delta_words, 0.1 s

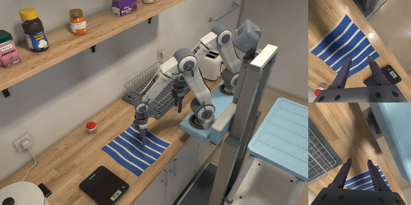R 135 1012 1162, 0 100 1, 27 1 -96, 50. L -71 1024 919, 0 100 0, 28 0 -96, 50. Camera 1180, -1 64 77, 100 1 0

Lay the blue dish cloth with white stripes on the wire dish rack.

R left 34 down 29 near 52 ccw 8 L left 12 down 23 near 33 ccw 8
